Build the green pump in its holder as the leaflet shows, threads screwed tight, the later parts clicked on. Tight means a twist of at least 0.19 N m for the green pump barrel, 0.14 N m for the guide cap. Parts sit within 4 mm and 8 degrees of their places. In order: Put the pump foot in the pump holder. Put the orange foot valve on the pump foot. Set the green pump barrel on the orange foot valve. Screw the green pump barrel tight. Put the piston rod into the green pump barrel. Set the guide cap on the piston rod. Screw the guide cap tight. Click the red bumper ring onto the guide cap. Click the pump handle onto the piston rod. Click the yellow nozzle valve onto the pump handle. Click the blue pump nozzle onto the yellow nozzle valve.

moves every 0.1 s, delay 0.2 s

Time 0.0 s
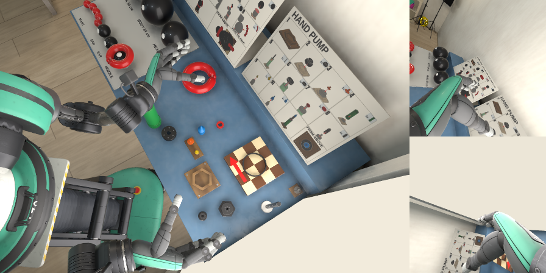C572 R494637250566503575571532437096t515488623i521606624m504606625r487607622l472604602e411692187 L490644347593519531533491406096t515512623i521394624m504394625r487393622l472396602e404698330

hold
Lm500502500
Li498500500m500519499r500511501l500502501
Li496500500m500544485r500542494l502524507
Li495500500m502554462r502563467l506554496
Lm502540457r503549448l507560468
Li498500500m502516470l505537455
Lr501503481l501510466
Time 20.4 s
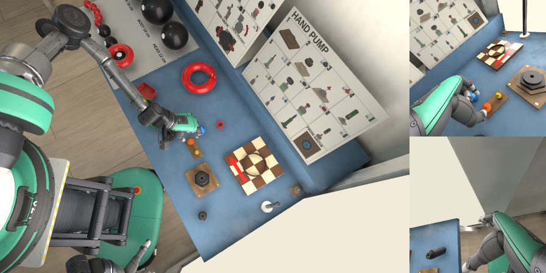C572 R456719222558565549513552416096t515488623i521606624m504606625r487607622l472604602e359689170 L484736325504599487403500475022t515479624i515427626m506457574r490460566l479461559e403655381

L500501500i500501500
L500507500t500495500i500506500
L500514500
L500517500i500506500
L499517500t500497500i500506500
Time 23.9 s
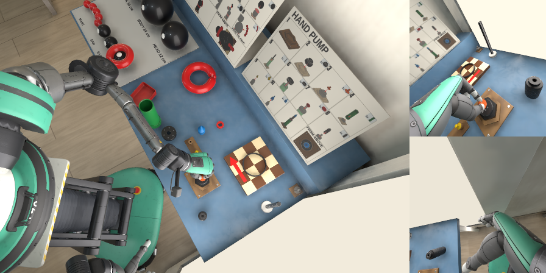C572 R456719222558565549513552416096t515488623i521606624m504606625r487607622l472604602e359689170 L496736289501599486401499487000t515465624i516447626m506455563r489457556l478458551e417681358

hold
hold
L499502499502500501500
L498505499503500502500
L499507499
L500507500
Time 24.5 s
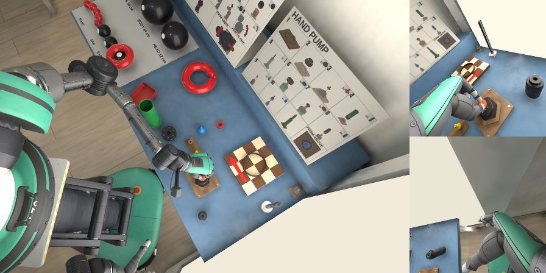C572 R456719222558565549513552416096t515488623i521606624m504606625r487607622l472604602e359689170 L496737289501599488401499487000t515465624i516447626m506455563r489457556l478458551e417682357

L500507500
L499506500
hold
L500501500
hold
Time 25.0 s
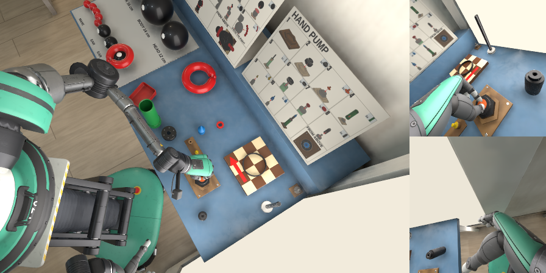C572 R456719222558565549513552416096t515488623i521606624m504606625r487607622l472604602e359689170 L496741289500599489401499487000t515465624i516447626m506455563r489457556l478458551e416682356

hold
L500500500500499500500t501494498i501506498
L500500500500498500500t500498499i500502499
Lt500501500i500499500
Lt500501500i500499500
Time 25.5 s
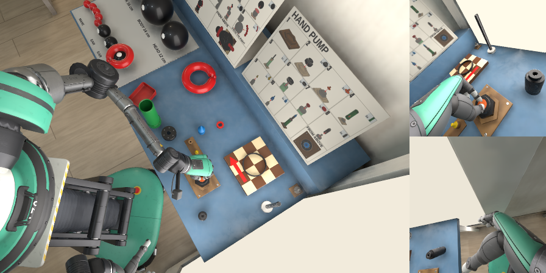C572 R456719222558565549513552416096t515488623i521606624m504606625r487607622l472604602e359689170 L496741289500599489401499486000t515465624i516447626m506455563r489457556l478458551e416683356

Lt500502500i500498500
Lt500502500i499498500
Lt500505500i499493500m500500502r500501501l500501501
Lt501508500i499488500m500501505r501503503l500500503
Lt500506500m500501504r500502506l500501504
Lt500502500m500502505l501503504
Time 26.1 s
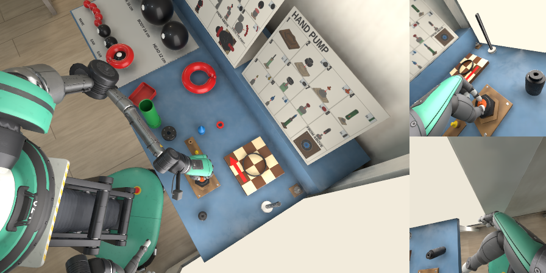C572 R456719222558565549513552416096t515488623i521606624m504606625r487607622l472604602e359689170 L496741289500599489401499485004t514469624i516443626m506455563r490458556l478459551e416683356

Lm500502504r500500503l501502504
L500494500m500501504r500500502l501501504
L500488501r500500502
L500484501m500499502r500500502
L500486501r500500502
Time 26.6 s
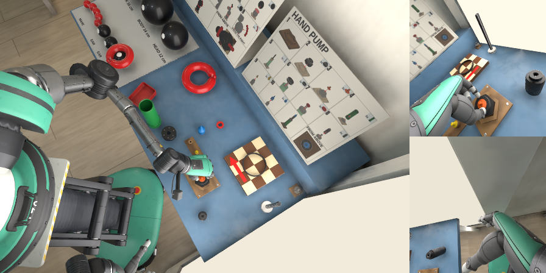C572 R456719222558565549513552416096t515488623i521606624m504606625r487607622l472604602e359689170 L496740289501599489401499485013t515474624i515432626m507458571r490460563l479461558e416682356

L500490500m500499502r500500502
hold
hold
hold
hold
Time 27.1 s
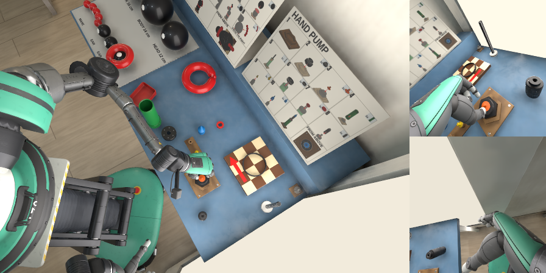C572 R456719222558565549513552416096t515488623i521606624m504606625r487607622l472604602e359689170 L496735289500599489401499485014t515474624i515432626m507457574r490460566l479461559e417681357

Lt500506501i500492501m499499506
Lt500518502i501482502m499495525
Lt500529501i504472501m498472545
Lt500530497i506475498m497450542
Lt500521496i506481496m499450524
Li505491497m503469505
Lm503482499
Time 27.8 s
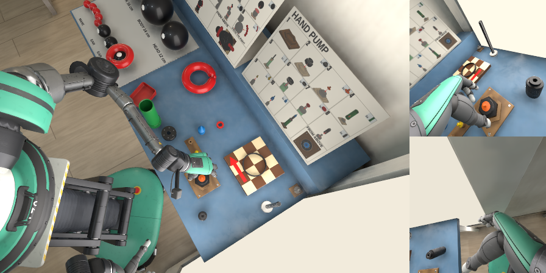C572 R456719222558565549513552416096t515488623i521606624m504606625r487607622l472604602e359689170 L496735289500599489401499485080t515506625i520403627m503420624r490460566l479461559e417681357

hold
R500498500e496501506 L500498500
R500492501e481501528 L500492500e492502494
R500483501e469495550 L500483500e484500487
R500476501500500499500e466486562 L499476500e481496482
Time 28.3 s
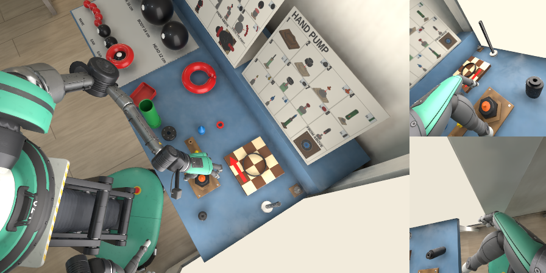C572 R457719222558565549513552416096t515488623i521606624m504606625r487607622l472604602e356690174 L496734289500599489401499485096t515512623i523399626m506394625r490460566l479461559e416682356

R499474500e471480565 L499474500e482492482
R499476500e477477565 L499476500e483493481
R500480500e483474562 L500481499e483493480
R501488501e487472558 L500489499e484494480
Re492480545 Le487499484
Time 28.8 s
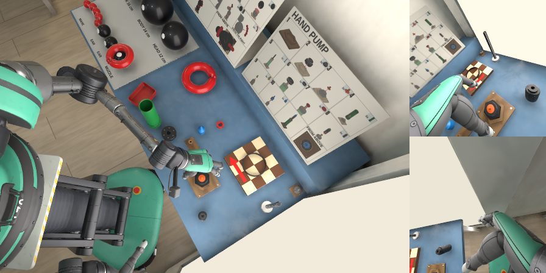C572 R456707222558565549513552416096t515488623i521606624m504606625r487607622l472604602e344683200 L495723289501599489401499485096t515512623i523399626m506394625r490460566l479461559e409679349

hold
hold
R500499499
hold
L498497504500501500500t500490502i500501500m500505501
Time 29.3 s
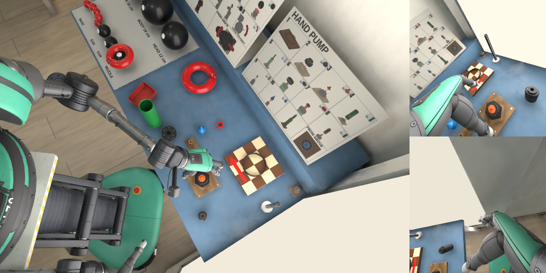C572 R456705222558565549513552415096t515488623i521606624m504606625r487607622l472604602e341675217 L495721289501599489401499485096t515512623i523399626m506394625r490460566l479461559e404679343

L489493516499504500500t500489502i500502500m500510501
L479488528499506500500i500501499m500510500
L471483537499508500500i501498498m500504499
L467480541500509500500t500499500i501496498m500502500
R500499500500500501500 L466480542500509500500m500501500
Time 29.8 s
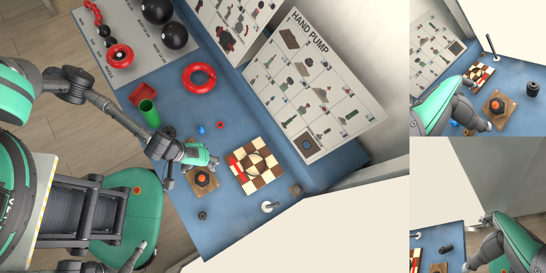C572 R457705222558565549513552415096t515488623i521606624m504606625r487607622l472604602e341675217 L490717296500599488400499491082t515502625i523405627m506403625r490460566l479461559e396673355

L465480542500507500500t500496500i500493498m500503500
L465481542501506500500t500501500i500491498m500501500
L465482542502505500500t500501500i500496498e461448530
L465483541503504501500e453459515
L465484542503503501500i500504500e442476496
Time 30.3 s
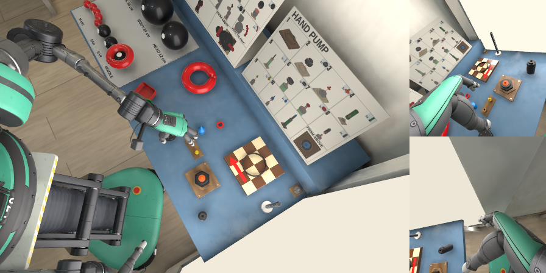C572 R457705222558565549513552416096t515488623i521606624m504606625r487607622l472604602e341675217 L474708316500599489400500504081t515500625i523401626m506406625r490460566l479461559e382655374

L464487543504502501500i500505500e434492478
L464491543505500500500t501490501i500504501m500505500r500500499l500500499e434501464
L465498541505499500500t500501500i500499500m500499500r500499500l501500500e443506457
L470505535504499500500t500502500i500500499m500499500r500500501l500500501e456509457
L479511523503499501500i500501499r500500501l500500501e473513465
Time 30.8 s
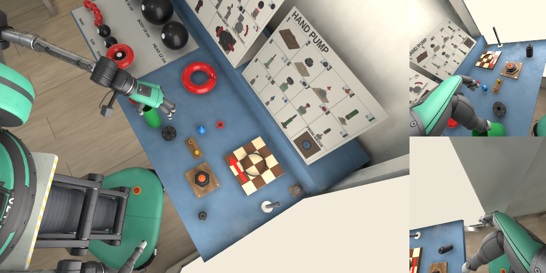C572 R456704222558565549513552416096t515488623i521606624m504606625r487607622l472604602e341675217 L454700338500600495400501509076t515497625i523405626m506408625r490460565l479461559e347644365

L489512511502499501500e487514474
L496510504e495513483
L500505501501499500500e499509489
L500502500e500505495
hold
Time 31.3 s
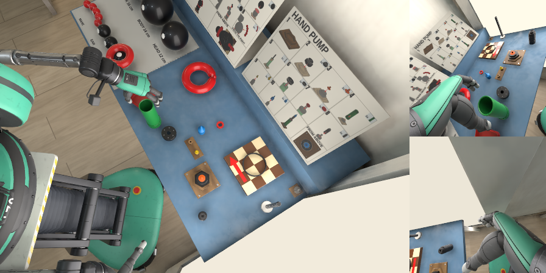C572 R457704222558565549513552415096t515488623i521606624m504606625r487607622l472604602e341675217 L447704347500600499400500507081t515501625i523405625m506405625r490460566l478461560e339650353

hold
hold
L500510500500501500500t500498499i500505500m500504500e500508492
R500500500 L501520499501501500500t500493499i500511500m500509500e501516484
L501525499501501499500t500490500i500513500m500512500e502520477
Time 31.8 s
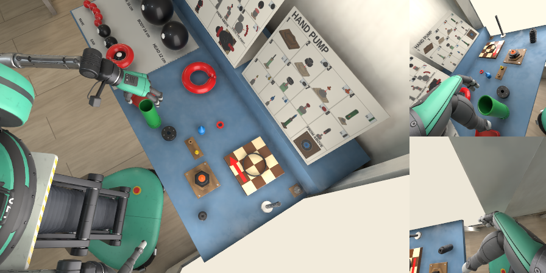C572 R456704222558565549513552415096t515488623i521606624m504606625r487607622l472604602e341675217 L447705347500600500400500507080t515501625i523405625m506406625r490460566l478461560e339652351

L500523499t500488500i500513500m500512500e502518478
L500519499t500488500i500505500m500512500e502512485
L500513499t500490500i500505500m500505500e502506493
L500506500t500497500i500504500m500504500
Lt501496500i500503500m500503499
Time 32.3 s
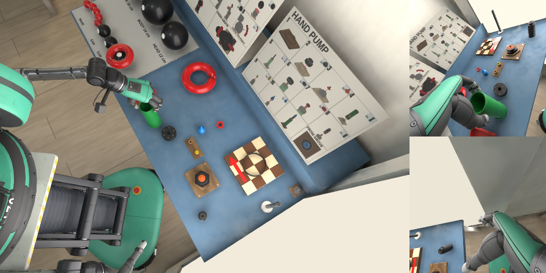C572 R456705222558565549513552415096t515488623i521606624m504606625r487607622l472604602e341675217 L447715347501600501400501508050t515487624i523422625m506422625r490460566l478461560e340659343

L500501500t501484497i500507499m500510497r500500497l501500498
Lt502472494i499512498m500514496
Lt502470493i499513498m500515496r500500497l501500497
Lt502469492i498515497m499518495r500500497l501500497
Lt502471493i499514497r500500497
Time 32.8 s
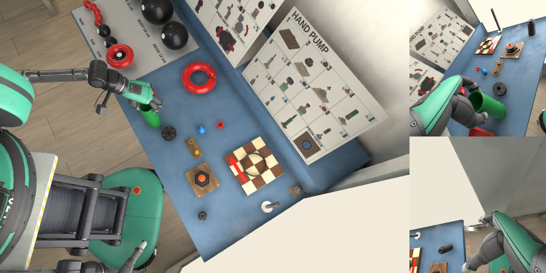C572 R456705222558565549513552415096t515488623i521606624m504606625r487607622l472604602e341675217 L447717347501600501400501508044t515484624i524425625m506424625r490460564l479461558e340659343

Lt502474494i499512498m500516496r500500497l500500498
Lt501477495i499510498m500513497r500500497l500500498
Lt501480496i499509498m500511497l500499498
Lt501483497i499507499m500510498r500499497l500499498
Lt500485498i499506499m500509498l500499498
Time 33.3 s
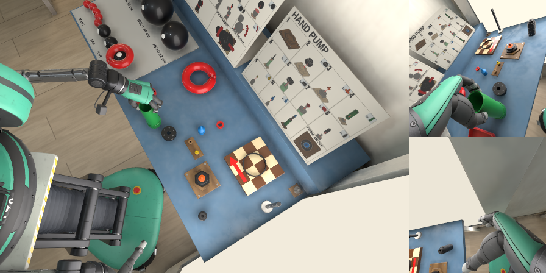C572 R456705222558565549513552415096t515488623i521606624m504606625r487607622l472604602e341675217 L447717347501600501400501508044t515484624i524426625m506424625r490460560l479461554e340659343

L500499500t500486498
L502489499500501501500r500499499l500499499
L505478496499502500500t501484498m500510498
L514472486498505500500t501483497r499498499l500499499
L523472475498506500500i499507499
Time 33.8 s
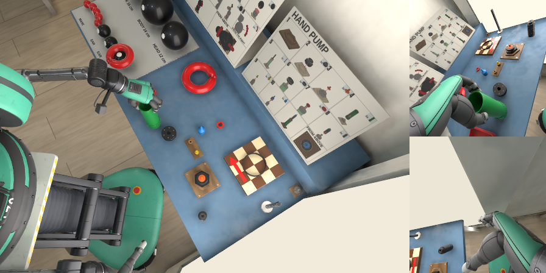C572 R456705222558565549513552415096t515488623i521606624m504606625r487607622l472604602e341675217 L447714347500600501400500509045t515485624i524426625m506424625r490459557l478459552e340659343

L531474465498507501500
L534477461498506501500t500483497
L536480459498504500500
L536483458499502500500
L536486457
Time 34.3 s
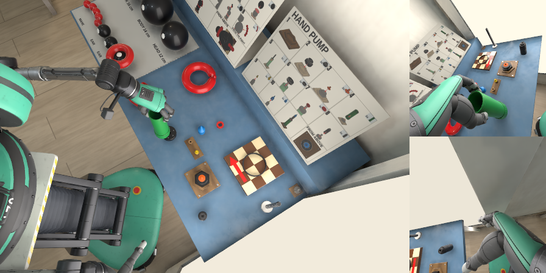C572 R456704222558565549513552415096t515488623i521606624m504606625r487607622l472604602e341675217 L461702332499600497402500519044t515485624i523426625m506424626r490458556l478459551e353665351

L536487456500499500500
L536490455500497499500
L537492455500495499500
L537496455501494499500
L536500455502492499500
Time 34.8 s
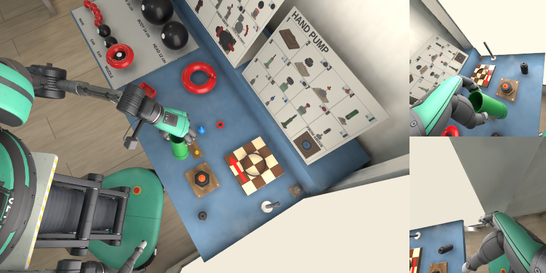C572 R456704222558566549512552415096t515488623i521606624m504606625r487607622l472604602e341675217 L481696307499600497401500515044t515485624i523426625m506424626r490457556l478459551e387678348

L531506460502491499500
L525511467502492499500
L514513479501494499500
L506512490501496499500
L501508498
